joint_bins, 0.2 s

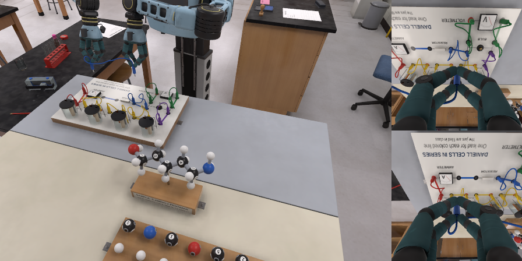R joints 97 58 -90 123 82 -82 -36, 459 -174 1064, 30 7 -95, -21 98 0, 0, tips 19 -4 131, 19 6 131, -19 8 132, -19 -8 132. L joints 96 20 -87 114 -100 97 -165, 410 13 1073, 30 6 -95, -20 98 0, 0, tips 19 5 130, 19 -5 130, -19 -8 131, -19 9 130. Torso joints 748. Base. Camera 1094 657 1585, -63 -33 -70, -48 88 2

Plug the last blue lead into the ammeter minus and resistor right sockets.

122 128 124 130 120 134 130 0 128 128 128 128 128 128 128 128 128 128 128 128 125 124 124 124 124 125 129 0 128 128 128 128 128 128 128 128 128 128 128 128 128 128 128 128
